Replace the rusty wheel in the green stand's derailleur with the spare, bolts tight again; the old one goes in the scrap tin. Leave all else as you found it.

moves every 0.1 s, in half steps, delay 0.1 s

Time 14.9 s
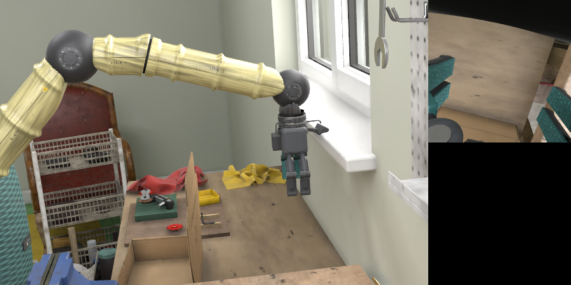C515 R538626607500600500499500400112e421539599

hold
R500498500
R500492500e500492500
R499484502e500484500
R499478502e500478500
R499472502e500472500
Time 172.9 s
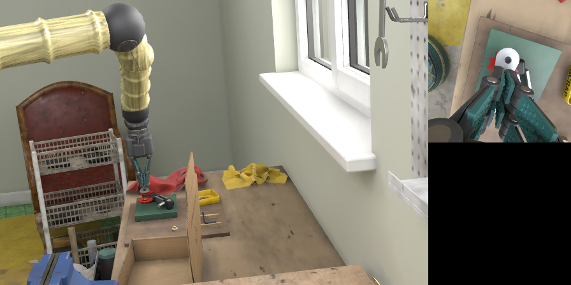C515 R431655737500600500600500508003e443528640

R501504490
R499504489
R499502489
R499502492e505508488
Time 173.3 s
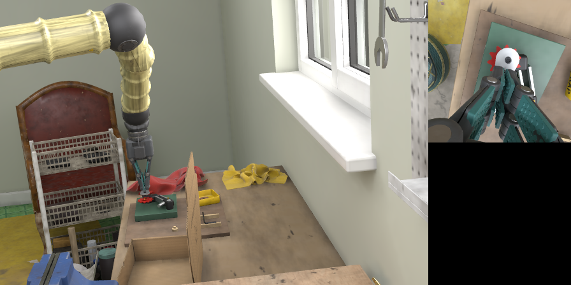C515 R432656735500600500600500508003e443528638

R501504493e504510493
R500506494
R501506498
hold
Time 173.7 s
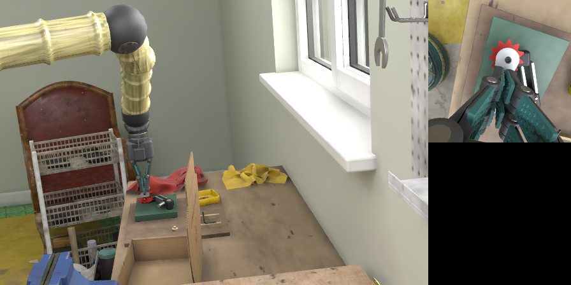C515 R432657733500600500600500508003e444529637

R500502500
R499500502
R497500500
hold
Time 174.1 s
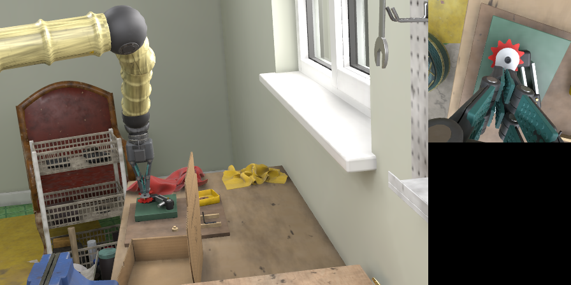C515 R432658734500600500600500508003e444529637

hold
R501500498
R503500500
R500500503
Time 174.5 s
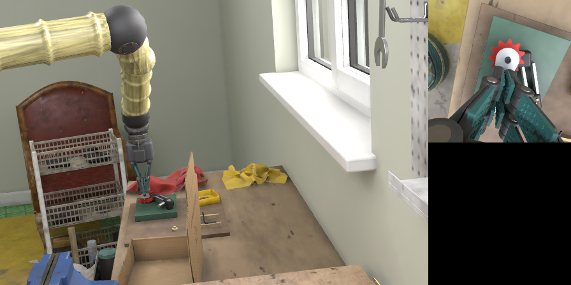C515 R432658733500600500600500508003e444529637

R497500503
R497500500
R498500499
R500502497
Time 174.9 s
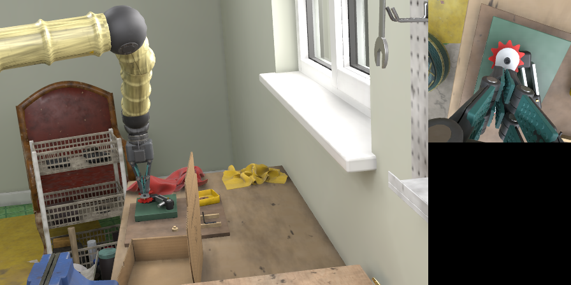C515 R432658734500600500600500508003e444530637

R500504500
R500504500
R499502502
R500504500
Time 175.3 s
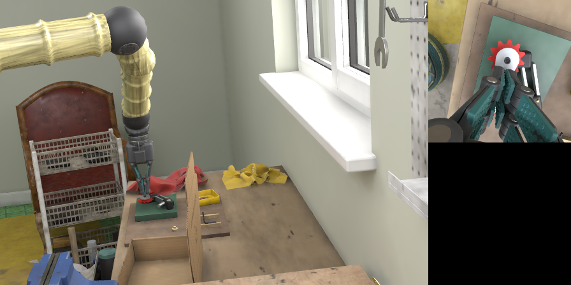C515 R432659733500600500600500508003e444530637

R500504500
hold
R500500500
hold
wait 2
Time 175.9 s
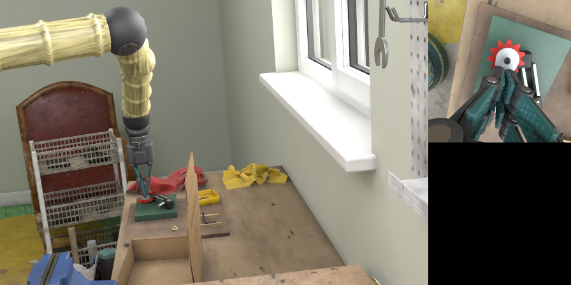C515 R432660733500600500600500508003e444530638

hold
hold
R497500500500500500510
hold
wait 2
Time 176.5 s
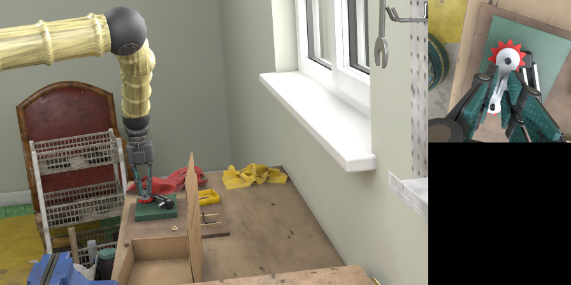C515 R432660733500600500600500508016e444530638

R500496500
R500488500
R508478494500500500534
R525472482
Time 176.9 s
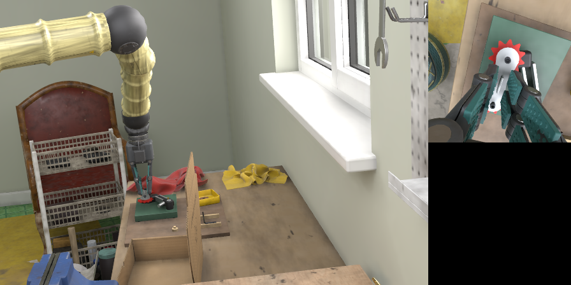C515 R432658733500600500600500508016e444529637

R548472465e512482455
R571484447e516494440
R588496436e517502433
R595506431e516508432
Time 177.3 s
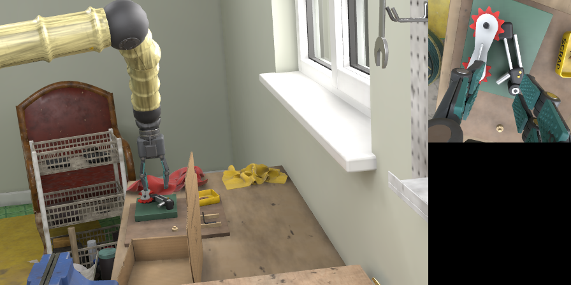C515 R444653724500600500600500508050e446526628

R594514430e513516438
R594520430e511518441
R591524433e508522447
R588526436e508528454
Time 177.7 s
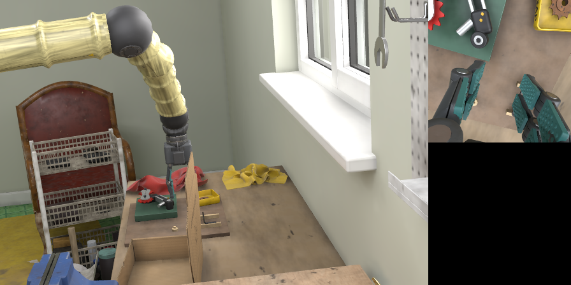C515 R466657709500600500600500508050e449529614

R575522446e506526465
R549514463e502512479
R524508481e501506490
R511500493e501504496
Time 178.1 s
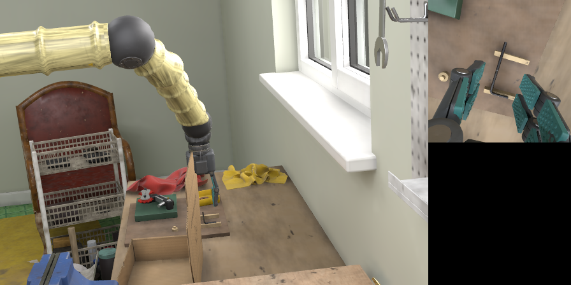C515 R480661699500600500600500508050e451534606

hold
hold
R497502500
hold
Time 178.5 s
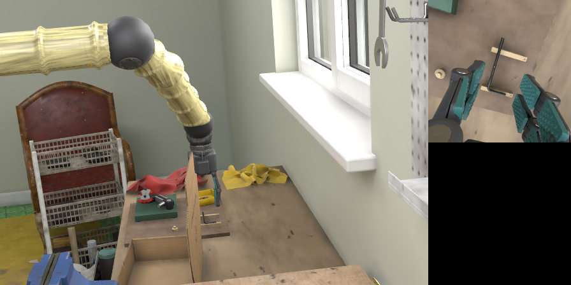C515 R481662699500600500600500508050e451534605

hold
R497498503
hold
hold
hold
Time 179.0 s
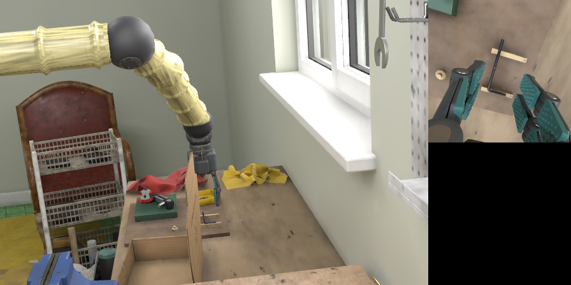C515 R480661699500600500600500508050e451534605

Re500504497
Re501522483
hold
R500498500e501544474
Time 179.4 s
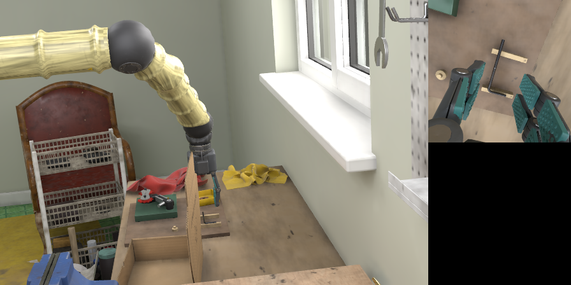C515 R480661699500600500600500508050e451536604

hold
hold
hold
hold
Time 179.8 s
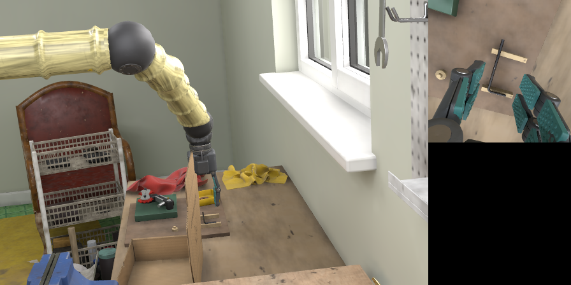C515 R480661699500600500600500508050e451537603

R494514498500500500468
R488532495
R485546496
R488548495e499530504
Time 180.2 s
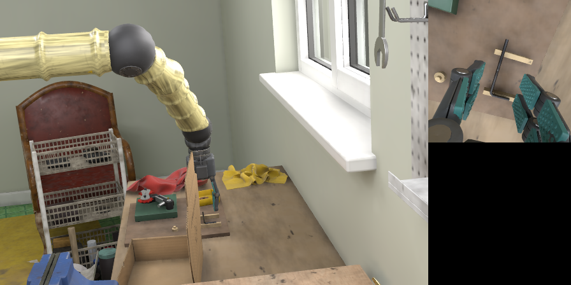C515 R479666698500600500600500508050e451538604

R493540496
R498526499
R500512500
R497504500
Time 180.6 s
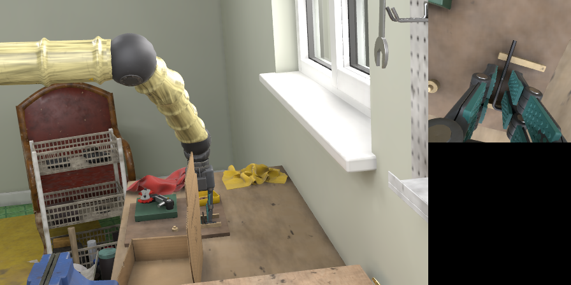C515 R478674698500600500600500508018e450544606

hold
R500500500499500502482
hold
R500500500500500500500
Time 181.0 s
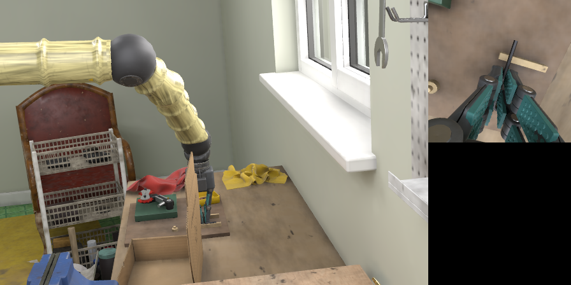C515 R478674698499600500600501508004e450544606

hold
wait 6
R496490499
R487478500500496500500
R468470504500476500500
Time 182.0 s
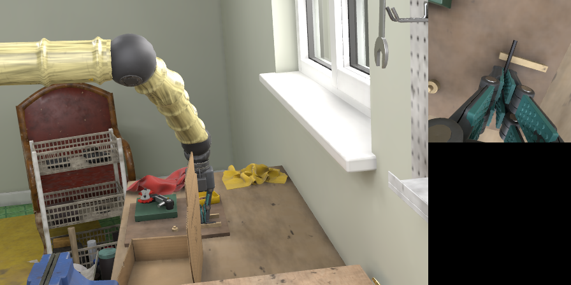C515 R477673698500600500600500508004e450543606

R445470506500454500500e502480488
R431476510500432500500e502480494
R424486512497418503500e500486503
R425490515493414505500e502490520
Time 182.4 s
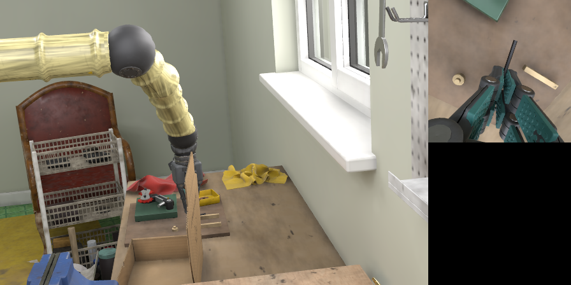C515 R467668699500600500592500540004e451538603

R423496513486416507500e500494537
R419502512473416514500e493500570
R416508510460416516500e487504605
R419508512456418515500e479504621
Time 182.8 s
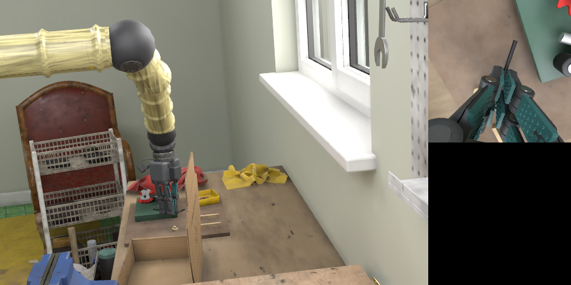C515 R450667701498599488548511587004e450537612

R427510512457426513500e473512619
R449514514470450511500
R473518516485474506500
R490506515493490502500
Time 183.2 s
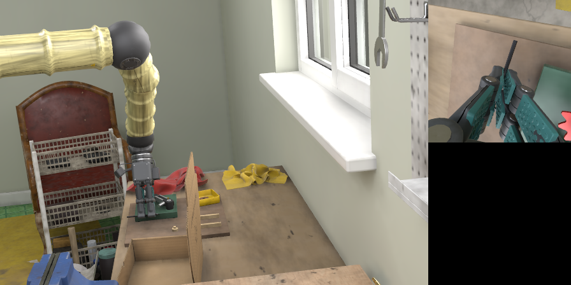C515 R434669703502592460497540592004e445539635

R496492515
R497484519503500500500
R498484521510500501500
R499486520523500501500
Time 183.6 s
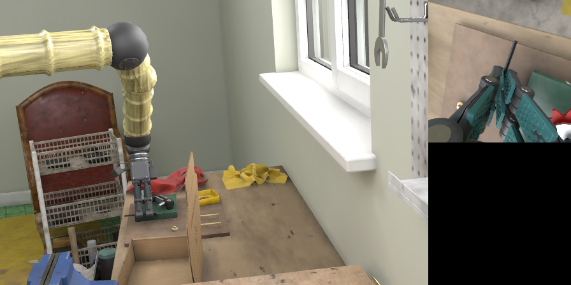C515 R433669707504591458493542590004e443539640

R500490518536500501500e520490436
R500492516544500503500e524498416
R498494512543500505500e523500414
R499484507531500503500e514496434
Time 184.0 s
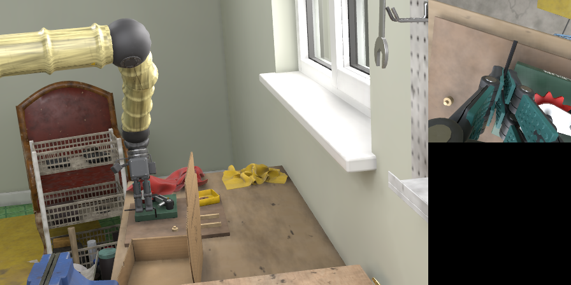C515 R433667711502598480492520598004e447537628

R500474500520500501500
R498452496520494501500
R495440496520484504500e508468438
R491450498513462503500e505480454
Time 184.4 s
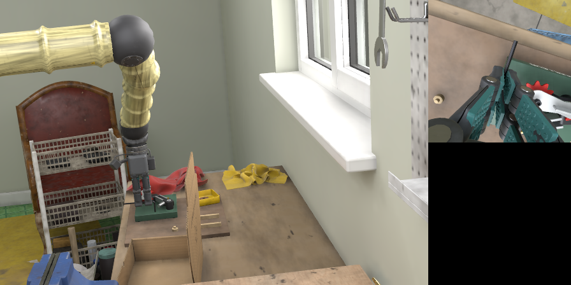C515 R432660712501600500490500599003e449533615

R488470505506438502500e500488487
R486484514502422501500e499492504
R487484518500418500500e498498514
R491486514500422500500e498498514
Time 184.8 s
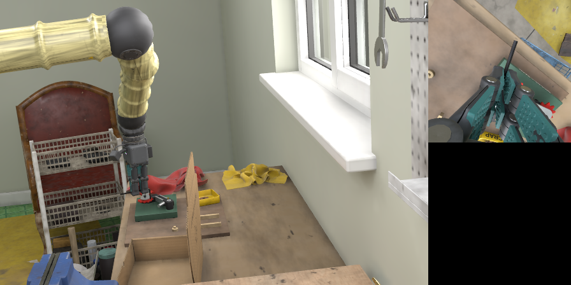C515 R430652712497600506450493586003e450529610

R495492509500430500500e498502514
R499502504500450500500e499506507
R503508503500470500500
R502506501500486500500
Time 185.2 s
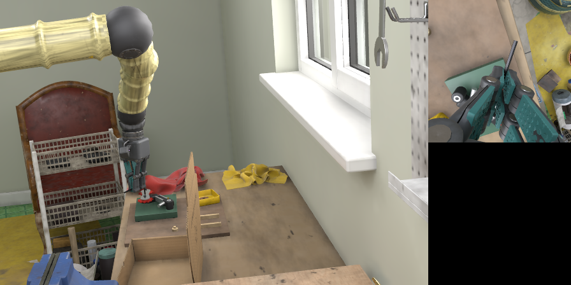C515 R429651715495600504414494551003e450529612

R500500500
hold
hold
R500500500498498499500
